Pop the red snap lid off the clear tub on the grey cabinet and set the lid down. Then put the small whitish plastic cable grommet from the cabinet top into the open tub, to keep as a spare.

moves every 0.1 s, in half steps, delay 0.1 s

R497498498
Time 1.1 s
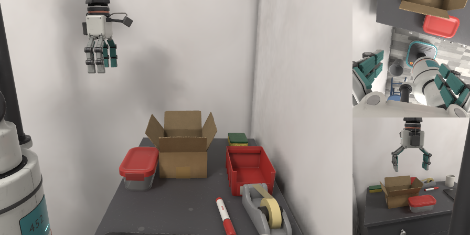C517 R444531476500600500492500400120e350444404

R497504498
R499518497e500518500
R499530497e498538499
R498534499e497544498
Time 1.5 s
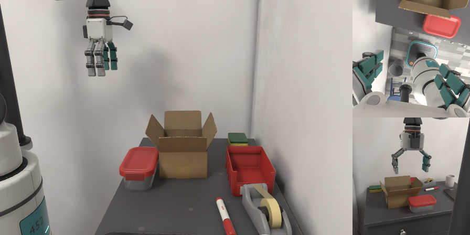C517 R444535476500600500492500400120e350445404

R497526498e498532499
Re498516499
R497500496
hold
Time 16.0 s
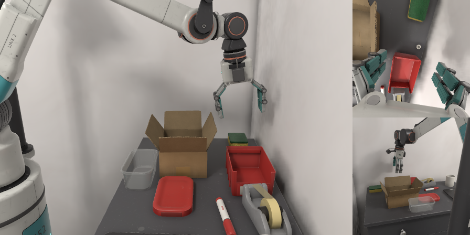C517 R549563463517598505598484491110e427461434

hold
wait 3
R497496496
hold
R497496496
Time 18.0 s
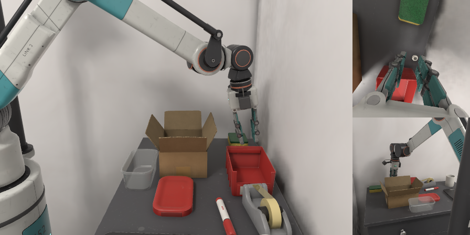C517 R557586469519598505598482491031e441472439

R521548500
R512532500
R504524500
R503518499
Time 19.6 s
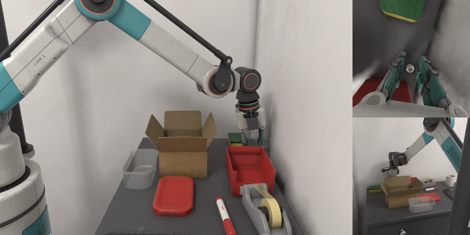C517 R563601470519598505598482491031e451482442

hold
hold
hold
hold
R494484499500500500494
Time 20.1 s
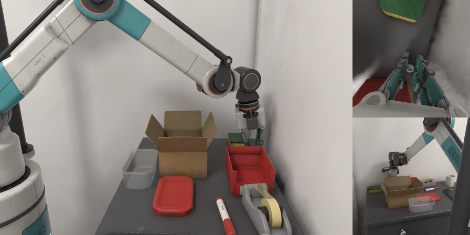C517 R563601470519598505598482491018e451482442

R488460498
R481432496
R476412493
R471404486502500501500
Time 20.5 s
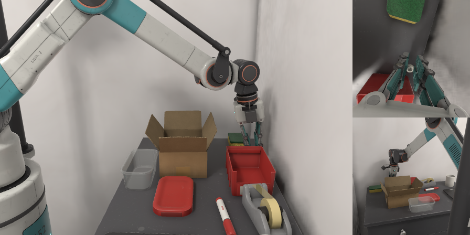C517 R561593470518598505598482491018e446477441

R466406474
R462422453503500502500
R457446430507500504500
R456468415508500507500
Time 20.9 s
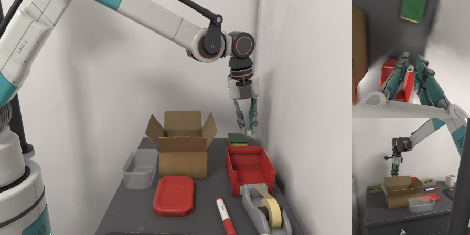C517 R554573464517598506598483491018e434467436

R455486408508500507500
R456494407508500507500
R456494407508498507500
R453496409508498507500
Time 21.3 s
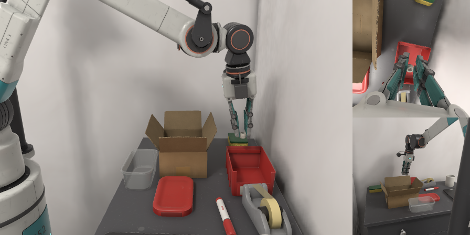C517 R545570444513598513599488490018e427461427

R443498413508498507500
R433500423508500507500
R422504435508500507500
R412508453508498507500
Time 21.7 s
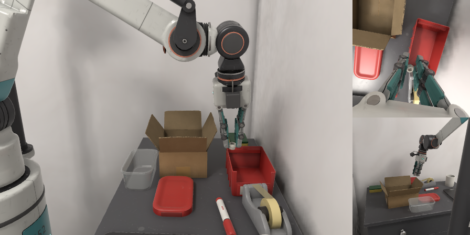C517 R533570425508598520599494490018e420457420

R404510471506498506500
R399512487504498505500
R399514500505500503500
R398516509505500503500
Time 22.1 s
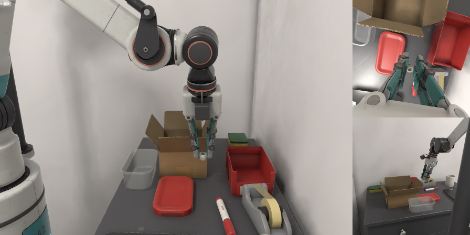C517 R512572417505597525600497491018e409453418

R398516514505498503500
R402516523
R406518532503500504500
R416518542
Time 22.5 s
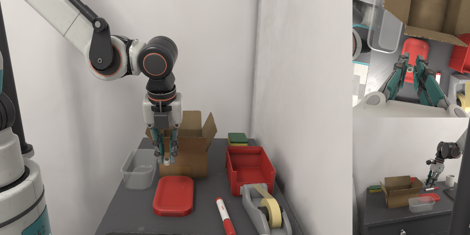C517 R490576420504596528600499492018e395449419

R430518550
R446514547
R462508536
R478504519
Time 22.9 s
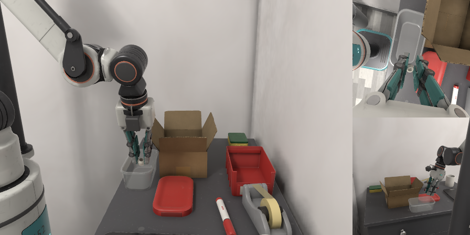C517 R474581430502596529600500491018e385447422

R490500506
hold
hold
R501522507501500498500
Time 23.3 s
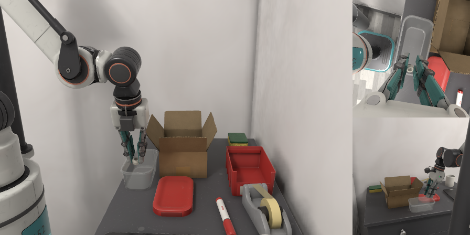C517 R471582433502596529600500492018e383447422

R500548516
R501560519
R499558518
R499544513
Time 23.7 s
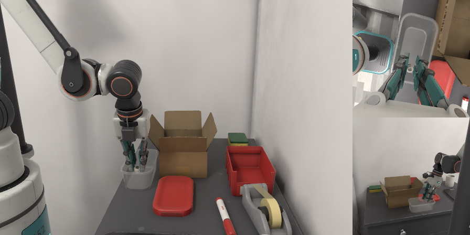C517 R472591436503596529600500492018e394449422

R498528508
R498512503
hold
R498498499
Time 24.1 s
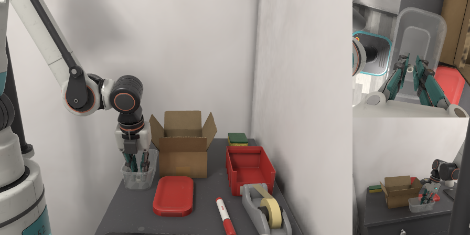C517 R472599438503596529600500492018e404451422

hold
hold
hold
R498498499500500500510
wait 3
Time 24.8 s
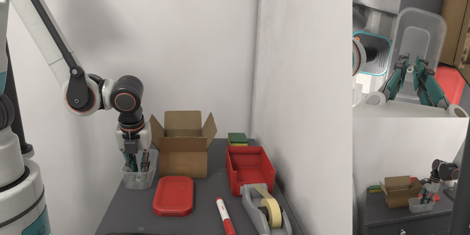C517 R472599438503596529600500492019e404451422

hold
hold
R496486495
R497468489
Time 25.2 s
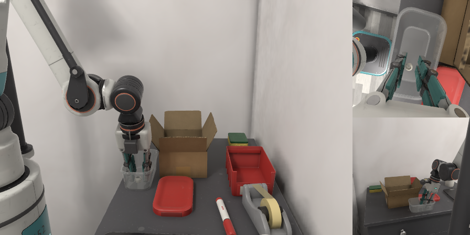C517 R472598438503596529600500492028e404451422

R496446482
R495428476
R494416474
R495412472
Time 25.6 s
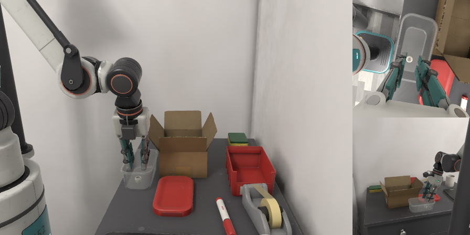C517 R471585434502596529600500492028e390448422

R496416475
R497426477
R497440480
R499458486
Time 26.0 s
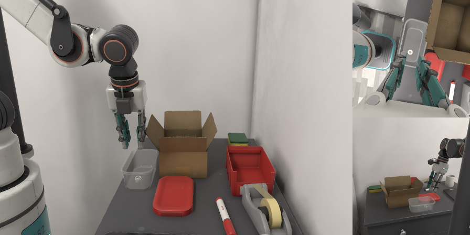C517 R471568428502596529600500492028e372447423

R499474493
R499488497
hold
R498498499
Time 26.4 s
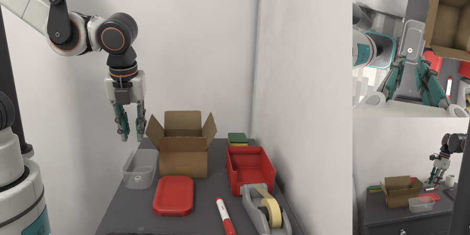C517 R471564427503596529600500492028e367447424

hold
hold
hold
hold
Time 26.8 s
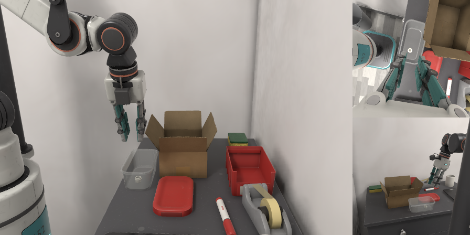C517 R471564427503596529600500492028e367447424

hold
hold
hold
hold
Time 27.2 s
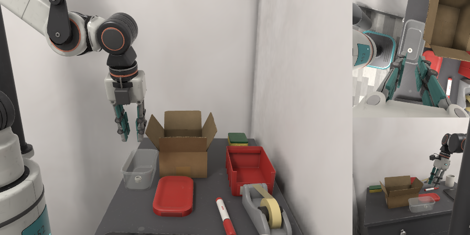C517 R471564427503596529600500492028e367447424

done
